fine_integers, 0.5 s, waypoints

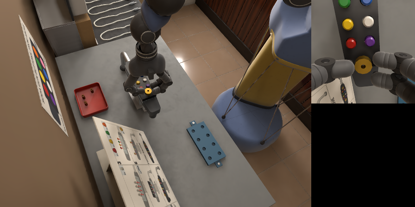R 609 -655 159, 3 6 -100, -58 81 3, 23, tips 0 -23 159, 15 22 160, -15 22 160. Base. Camera 992 -527 769, -49 -12 -86, -33 94 6
60922,-65487,15865,-9480,29403,781,2259,0,-2330,15874,1517,2163,16031,-1517,2196,15996,0,0,0

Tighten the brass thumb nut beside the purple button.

60923,-65459,15864,-22468,20992,292,2287,0,-2321,15876,1517,2174,16022,-1517,2205,15988,-5,-3,-4
